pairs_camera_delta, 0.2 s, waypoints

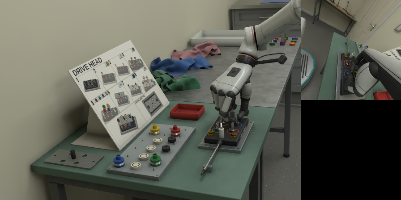R 277 75 1328, 5 95 30, -76 23 -61, 5, tips 25 47 155, 25 82 158, 9 64 90, -14 61 80, -31 59 73. Base. Camera 599, -9 -93 -35

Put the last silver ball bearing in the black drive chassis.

position x=+1 y=+5 z=+1 rotation rx=+0.1 ry=+0.0 rz=+0.0 grip=-5 thumb thumb_x=+0 thumb_y=+5 thumb_z=-2 index index_x=+1 index_y=-4 index_z=-3 middle middle_x=+0 middle_y=+0 middle_z=-1 ring ring_x=+0 ring_y=+0 ring_z=+0 little little_x=+0 little_y=+0 little_z=+0 | base forward=+0 left=+0 turn_left=+0.0
